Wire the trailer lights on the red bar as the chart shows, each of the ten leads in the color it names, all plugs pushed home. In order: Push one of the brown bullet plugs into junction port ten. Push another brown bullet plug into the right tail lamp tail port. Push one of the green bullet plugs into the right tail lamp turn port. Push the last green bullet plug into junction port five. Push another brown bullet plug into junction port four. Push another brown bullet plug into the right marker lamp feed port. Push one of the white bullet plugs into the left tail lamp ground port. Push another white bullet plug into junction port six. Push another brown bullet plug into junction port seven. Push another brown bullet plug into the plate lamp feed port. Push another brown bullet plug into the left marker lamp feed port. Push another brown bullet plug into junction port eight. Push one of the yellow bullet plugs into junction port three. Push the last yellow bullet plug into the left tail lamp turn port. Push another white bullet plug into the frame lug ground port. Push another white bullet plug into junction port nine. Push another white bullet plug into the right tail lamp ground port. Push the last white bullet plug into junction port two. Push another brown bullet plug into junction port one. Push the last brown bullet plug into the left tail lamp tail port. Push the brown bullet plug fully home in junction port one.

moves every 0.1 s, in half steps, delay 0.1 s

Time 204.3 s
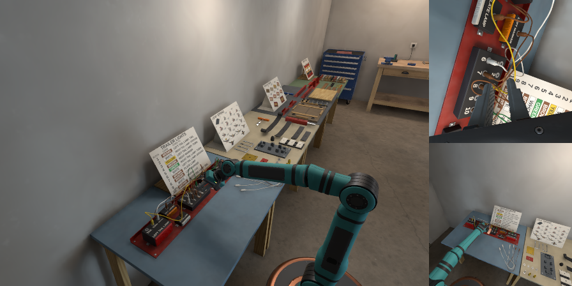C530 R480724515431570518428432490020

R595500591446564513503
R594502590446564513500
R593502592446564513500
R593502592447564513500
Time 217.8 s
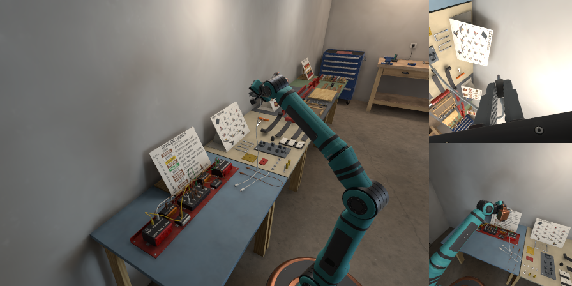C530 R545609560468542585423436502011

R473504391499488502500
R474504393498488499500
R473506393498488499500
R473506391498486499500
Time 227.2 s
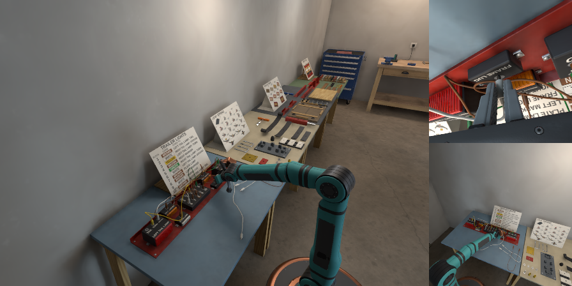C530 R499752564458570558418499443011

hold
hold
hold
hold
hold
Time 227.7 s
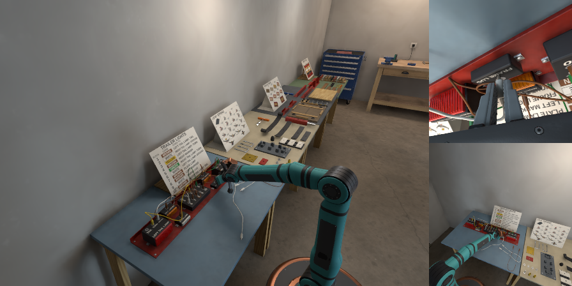C530 R500751563458570558418499443011

hold
R494496508
R485496520
R479496531
R476496533
R477494532
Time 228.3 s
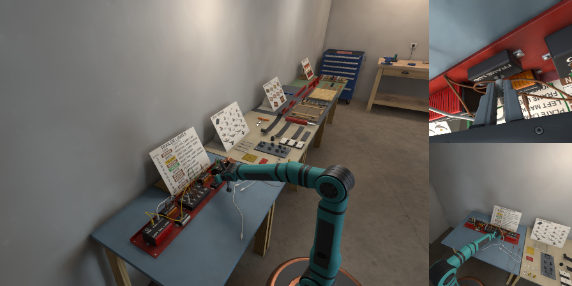C530 R498752566458570558418499443011

R479496531
R485496523
hold
R506496492
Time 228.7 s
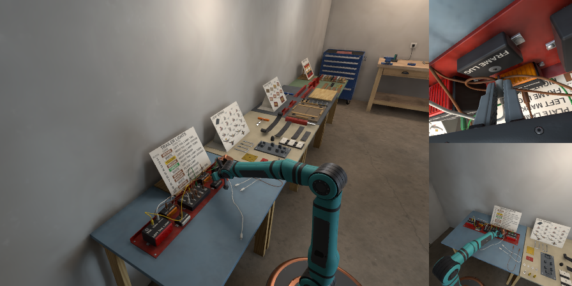C530 R494751571458570558418499443011

R516496479
R521496472
R519496473
R514498483
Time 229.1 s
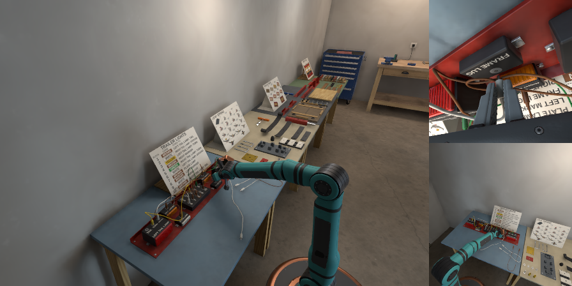C530 R495751569458570558418499443011

R508500491
R503508497
R502512499
R502516499
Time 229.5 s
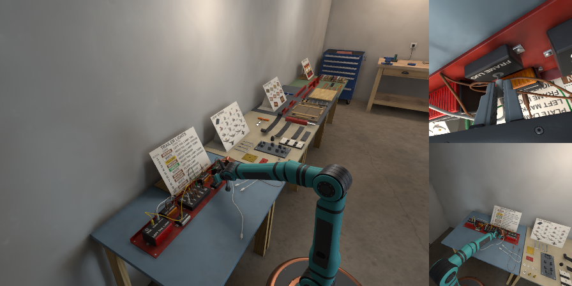C530 R497752567458570558418499443011

R502520499
R500520500
R500520500
R500516500
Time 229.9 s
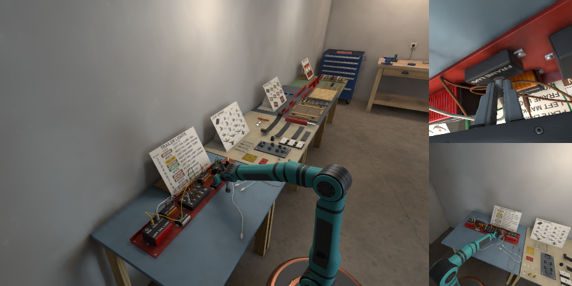C530 R497754567458569559418499443011

hold
R502504499
R502498499
R502496499
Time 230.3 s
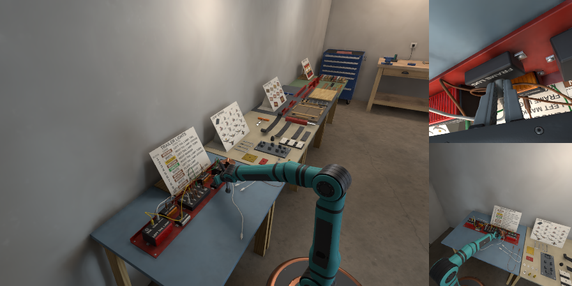C530 R497754567458569559418499443011

hold
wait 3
R502494499
hold
hold
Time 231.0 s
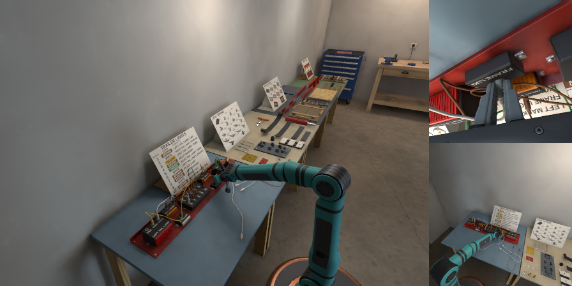C530 R497754567458570558418499443011

R502494499500500500510
R502494499500500500509
hold
hold
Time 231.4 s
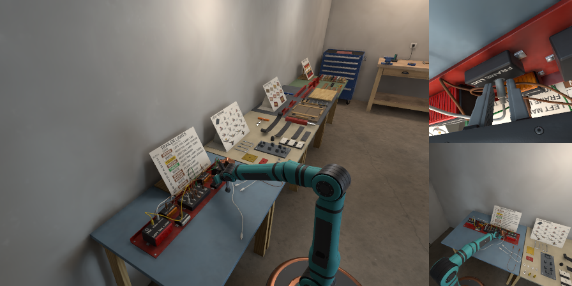C530 R497754567459570558418499443020

R505488493
R512472483
R521450469498500501500
R530432454493500501500
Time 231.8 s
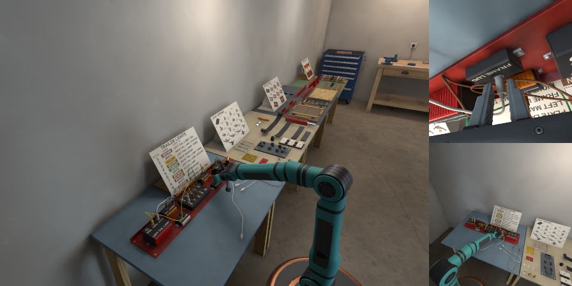C530 R498751566459570558418499443020

R535422439479502497500
R538424420460504492500
R535436402442504485504
R530452389430506482500
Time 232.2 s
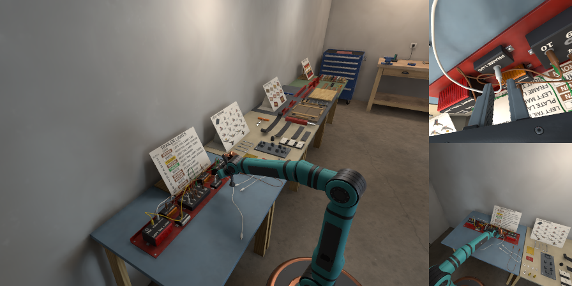C530 R504739554461579547417492445020

R524468384425508479509
R518484384423510476500
R515494386423510471508
R514498385423510466500
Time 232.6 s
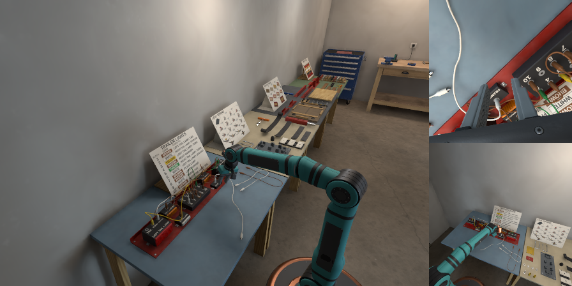C530 R508734534474596509412481456040

R515500385423512464508
R516506384425512462500
R515512387430510460508
R515520392437508461500
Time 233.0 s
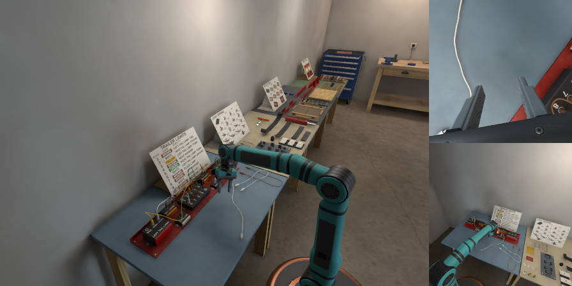C530 R510735514494594467406483471056

R514524402446506464500
R513528412457504470500
R510526426466502477500
R509524442475502482500
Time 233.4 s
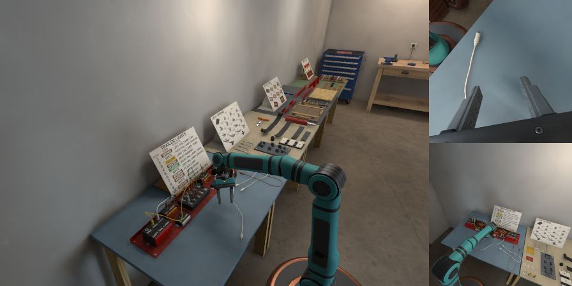C530 R512739497510579440403495478056

R508518461483502488500
R504510478
hold
hold
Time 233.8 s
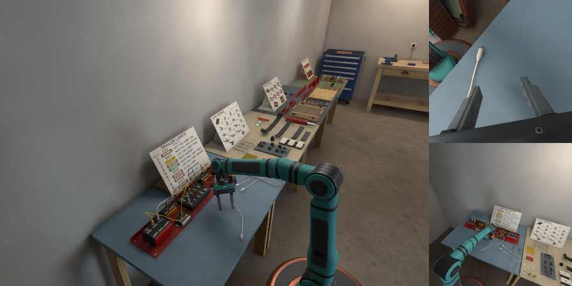C530 R513742491514572432402500479056

hold
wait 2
R519498487500506500500
R537498476502514500500
R558496465502526500500
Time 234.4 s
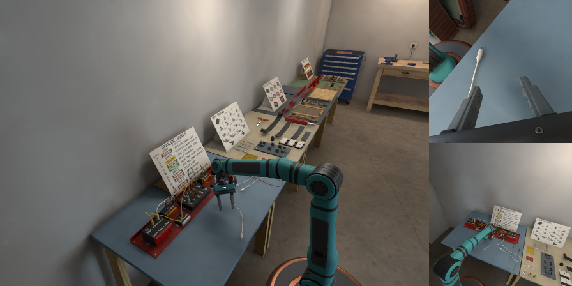C530 R514743490513572432402500481056

R567496458502534500500
R569498457500536500500
R565498457500534500500
R553498466500528500500
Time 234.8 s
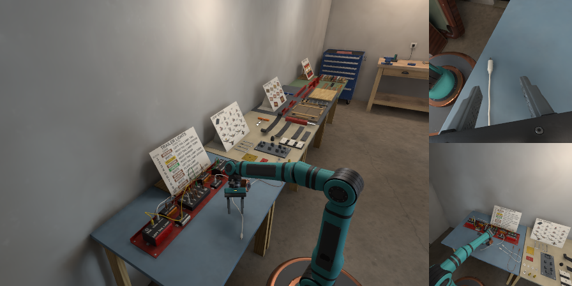C530 R526742483499572431400500501056

R544498472500520500500
R526498484
R513498490
hold
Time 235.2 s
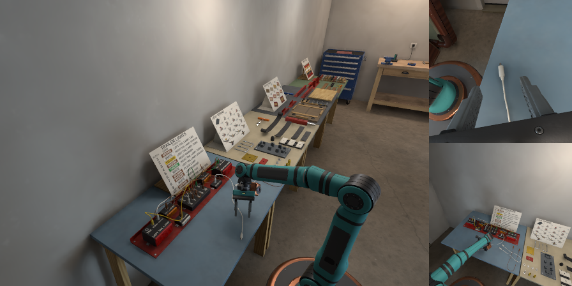C530 R533742479491572431401500512056

hold
R500514485500500500484
R498530468500502500468
R497552449500504500500
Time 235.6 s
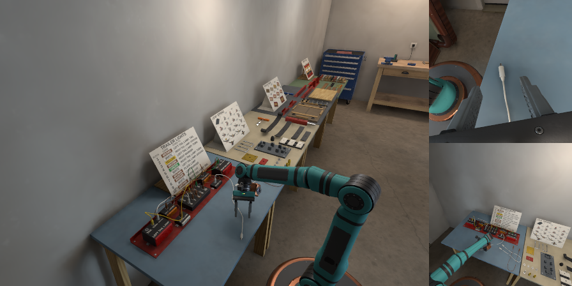C530 R532744477492572431401500512056

R495564439500506500500
R494568442
R495562452
R497548467
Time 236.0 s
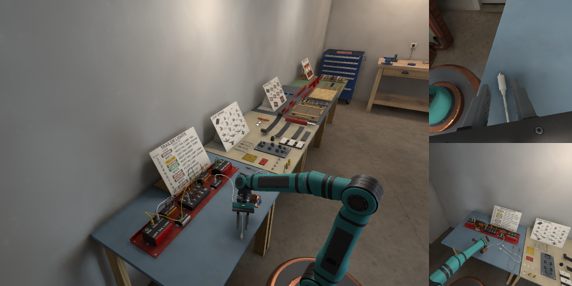C530 R531755468490572431401500515024

R500534478
R500518489
R500508496
R502500499
